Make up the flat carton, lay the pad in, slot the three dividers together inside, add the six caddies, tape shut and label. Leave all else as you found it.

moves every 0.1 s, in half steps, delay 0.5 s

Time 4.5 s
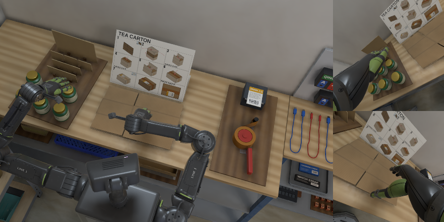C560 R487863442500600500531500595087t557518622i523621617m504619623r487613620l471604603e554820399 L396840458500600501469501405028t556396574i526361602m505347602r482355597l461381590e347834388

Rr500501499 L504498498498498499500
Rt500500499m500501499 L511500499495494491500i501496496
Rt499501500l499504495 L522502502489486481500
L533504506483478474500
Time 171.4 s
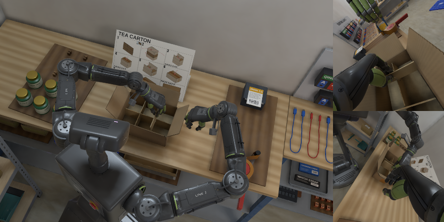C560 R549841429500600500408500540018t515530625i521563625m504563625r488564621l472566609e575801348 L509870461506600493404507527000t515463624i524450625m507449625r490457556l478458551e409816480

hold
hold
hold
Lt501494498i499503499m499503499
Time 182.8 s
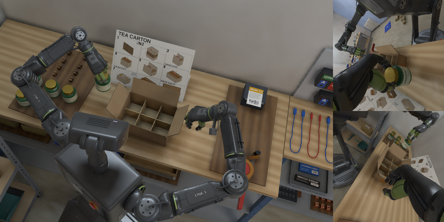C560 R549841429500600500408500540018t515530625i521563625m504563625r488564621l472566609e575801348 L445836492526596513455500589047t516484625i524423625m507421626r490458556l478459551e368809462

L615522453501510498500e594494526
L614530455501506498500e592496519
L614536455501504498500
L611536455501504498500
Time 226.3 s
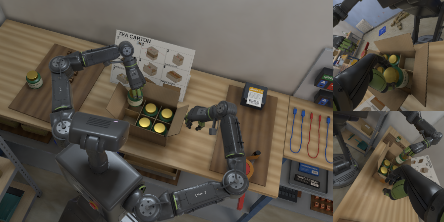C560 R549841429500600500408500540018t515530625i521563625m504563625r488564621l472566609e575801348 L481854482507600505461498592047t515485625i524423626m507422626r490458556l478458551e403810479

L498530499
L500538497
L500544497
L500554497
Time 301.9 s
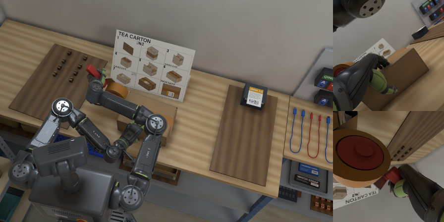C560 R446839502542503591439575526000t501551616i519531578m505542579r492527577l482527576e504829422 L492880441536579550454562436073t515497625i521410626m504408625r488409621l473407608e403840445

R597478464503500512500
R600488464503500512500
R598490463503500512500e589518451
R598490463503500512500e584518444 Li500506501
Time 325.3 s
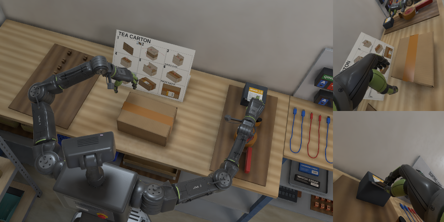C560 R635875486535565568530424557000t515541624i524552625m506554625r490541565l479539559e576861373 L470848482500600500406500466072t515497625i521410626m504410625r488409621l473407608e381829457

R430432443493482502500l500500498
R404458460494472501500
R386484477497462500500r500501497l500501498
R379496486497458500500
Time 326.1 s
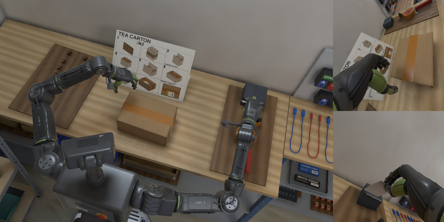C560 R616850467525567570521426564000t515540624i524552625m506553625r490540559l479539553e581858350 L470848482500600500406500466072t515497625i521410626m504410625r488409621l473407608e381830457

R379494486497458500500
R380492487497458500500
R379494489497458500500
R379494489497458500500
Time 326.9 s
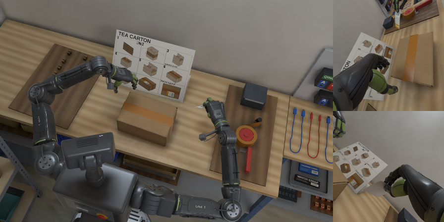C560 R564849461483571568479430568000t515540624i524552625m506553625r490542556l478541551e581855341 L470848482500600500406500466072t515497625i521410626m504410625r488409621l473407608e381830457

R380494487497460500500
R379494489497460500500e481518576
R383494490497460500500
R401494491498466499500
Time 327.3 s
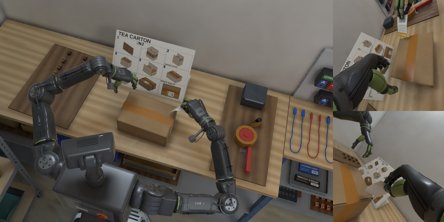C560 R537848458464572559459431560000t515540624i524552625m506553625r490542556l478541551e580861349 L470848482500600500406500466072t515497625i521410626m504410625r488409621l473407608e381830457

R422496492498474499500
R457496494500486500500
R485496496
hold
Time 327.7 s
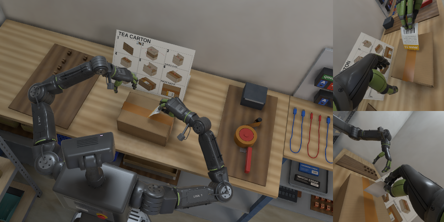C560 R514847456450574546445432548000t515540624i524552625m506553625r490542556l478541551e577866364 L470848482500600500406500466072t515497625i521410626m504410625r488409621l473407608e381830457

hold
hold
hold
R501500498
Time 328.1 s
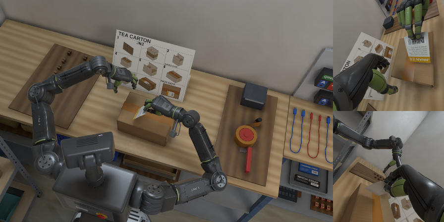C560 R497847454443574534436433537000t515540624i524552625m506553625r490542556l478541551e572868376 L470848482500600500406500466072t515497625i521410626m504410625r488409621l473407608e381830457

R503500500
hold
hold
hold
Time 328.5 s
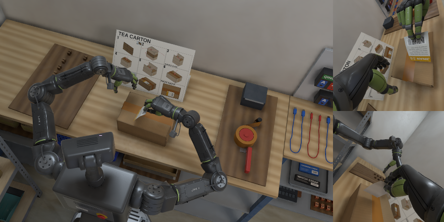C560 R497847454442574534436433537000t515540624i524552625m506553625r490542556l478541551e572868376 L470848482500600500406500466072t515497625i521410626m504410625r488409621l473407608e381830457

R490504500 L503504487500488500500t500489500i500510500m500512500r500512500l500515501
R483510502 L510510475498474499500
R479518504 L514514463500460497500t500490500i500510500m500512500r500512500l500513500
R479522504499502502500 L517516455500452497500t500491500i500511500m500512500r500512500l499510500
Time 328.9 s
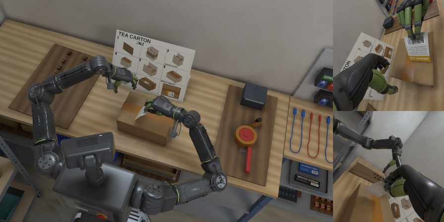C560 R498847454442574534436433537000t515540624i524552625m506553625r490542556l478541551e572868376 L470848482500600500406500466072t515497625i521410626m504410625r488409621l473407608e381830457

R493524499 L519518454498448496500t500491500i500512500m500511500r500511500l499505500
R511526493502500504500 L520520452498448496500t500491500i500506500m500506500r500505500l500505500
R524528489503500505500 L520518452498448496500t500500499i500503499r500503500
R528528487505500507500 L520518452497448498500t500495499i500505499m500503499
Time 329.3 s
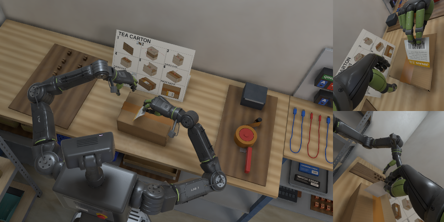C560 R496848454442574534436433537000t515540624i524552625m506553625r490542556l478541551e572869376 L471849480500600499409500458057t515490625i521417626m504418626r488418621l473419609e380829457

R528528487507500508500 L521522453497450498500t500496500i500503500m500501500e554478502
R524532489505500509500 L525528456498456496500t500493499i500503499m500502499r500501500e558480500
R521534489504500508500 L527534465500472497500t501488498i500505499m500503499e554498502
R517534491504500508500 L527540478500488500500t500499500i500499500m499500500e545514505
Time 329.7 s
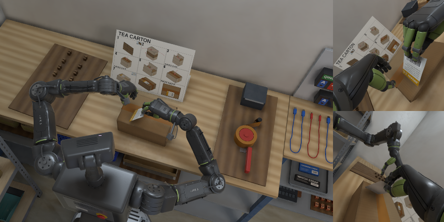C560 R496855454441573535438431538000t515540624i524552625m506553625r490542556l478541551e571872374 L476854469503600498434501425034t515479625i521429626m504430626r488430621l472428609e383826457

R512530494503500505500 L525540487t500503501m500499501e532518505
R507524495503500502500 L519538492m500498501e523516503
R502512497 L512532494
L504526495t500501500
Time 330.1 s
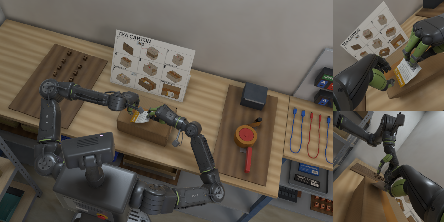C560 R502861452437568538442426535000t515540624i524552625m506553625r490542556l478541551e571878366 L481860459506600498463501407026t515474624i521433625m504432625r488431621l473429609e394822457

L500520497
L498514499
L498506499
hold
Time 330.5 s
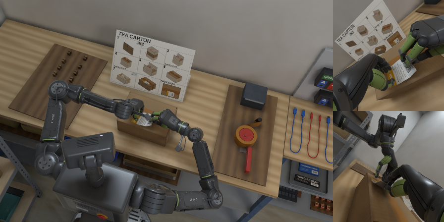C560 R505868451434564540445423533000t515540624i524552625m506553625r490542556l478541551e569884360 L487869457506600498466500406028t515474624i521432625m504432625r488431621l473429609e402825458

hold
L498498499
L498490499
R498498499500496500500
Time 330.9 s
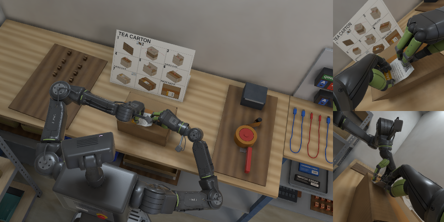C560 R505868451434564540445423533000t515540624i523552625m506553625r490542556l478541551e569884360 L487872457506600498466500406028t515475624i521432625m504432625r488431621l473429609e403828459

R500498497500492500500t500507498i499497499m500496498r500501499 L496494499
R500498497500490500500e499498512
R500498497500490500500e500496513
L498500499
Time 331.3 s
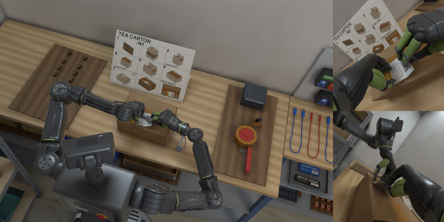C560 R505868451434564539445424533000t515540624i523552625m506553625r490542556l478541551e569884360 L488872456506600498466500406028t515475624i521432625m504432625r488431621l473429609e403828459

R498496499500498500500 L498504499
L498508499
L497508498
hold
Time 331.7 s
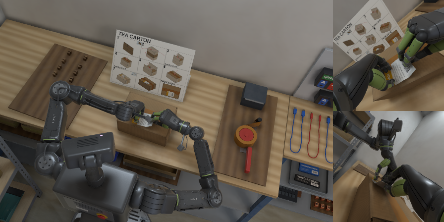C560 R505868451433564536443423530000t515541624i523552625m506553625r490542556l478541551e569884362 L487871457506600498466500406028t515475624i521432625m504432625r488431621l473429609e403827459

hold
hold
Rt500503499i500498499m500498499 L497510500
Rt499500500i500499500m500499500 L497514500
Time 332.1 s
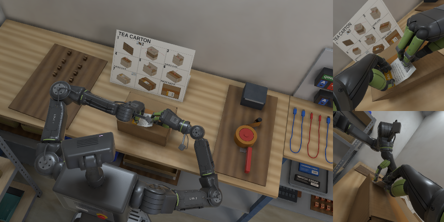C560 R505868450431564534442423529000t515541624i523552625m506553625r490543556l478541551e569884363 L488872457506600498466500406028t515475624i521432625m504432625r488431621l473429609e403828459

Rt500498500i500502500m500502500
Rt500496500i500505500m500505500 L497514498
Rt500491500i500511501m500509500r500499502l500499502
Rt501490500i500509500r500498506l501497503
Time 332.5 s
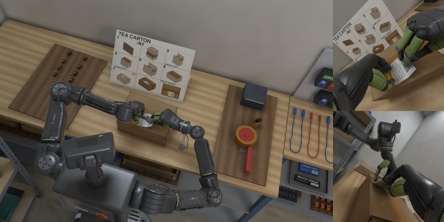C560 R505868450432564534442423529000t515541624i523552625m506553625r490543556l478541551e569884363 L488872457506600498466500406028t515475624i521432625m504431625r488431621l473429609e403828459

Rt500491500r500499505l501498505
Rt500494500r500499503l500499503 Lt500495499i500502499m500501500
Rr500500502l500500502 Lt501491498i500504499
Rr500500502l500500502 Lm500502500
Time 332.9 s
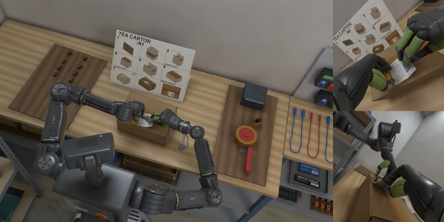C560 R505868450432564534443423529002t515538624i523555625m506556625r490543556l478541551e569884363 L488872457507600498466500406028t515475624i521432625m504432625r488431621l473429609e403828459

Rr500500502 Lt501491498i500503500
R505498497t500501500r500500502l501500502
R512498494r500500502l501500502 Lt500499500
R520496490t499501500r500500502 Lt499502501i500499500
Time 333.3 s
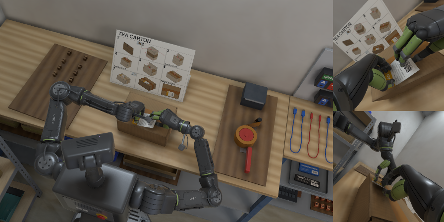C560 R505868450432564534443423529019t515529624i523562625m506562625r490541561l479539555e569884363 L488873457507600498466500406028t515475624i521432625m504432625r488431621l473429609e403828459

R527494488t499501500r500500502l500500502 Lt499510502i500494501m500497502
R521498489t500502500 Lt499511503i500493502
R509500495 Lt499513503i501493502m500496503
Lt498512503m500495503
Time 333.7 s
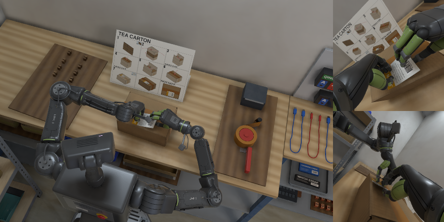C560 R505868450431564534443423529019t516528624i523562625m506562625r490541564l479539558e569884363 L488873457507600499466501406016t516466622i521436624m504434624r488431621l473429609e403828459

Rt500501500 Lt498512502i501495501
L497500500500500500500t498512502
Lt498512502m500494502
Li500501500
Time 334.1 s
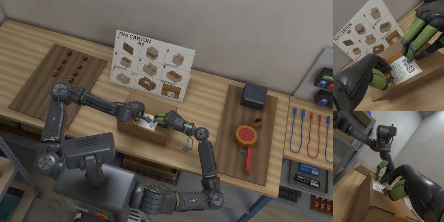C560 R510868448432564534443423529017t515530624i523562625m506562625r490541566l478539560e570883360 L488873457507600499466501406020t516469623i521434625m504434624r488431621l473429609e403828459

L497502498i499503499
Lt499503500
R505496497t500491500i500509500m500509500 Lt500501499m499498500
R526488490t500488500i500512500m500512500 L497506498i500501500m499499500
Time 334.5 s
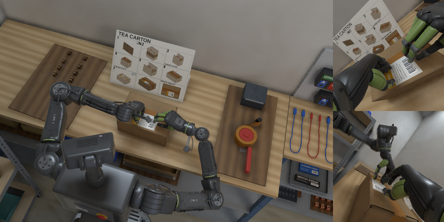C560 R511868449432564534443423529016t515531624i523562625m506562625r490541566l478539560e570883360 L488872457507600499466501406033t515478625i522429626m504432626r488431621l473429609e403828459

R549478480m500511500 L500508497t500499499
R567466469 L508506493t500497500m500500501
R576458461 L520506490t501496500m500501500
R577454454e522462459 L532506485t502496500
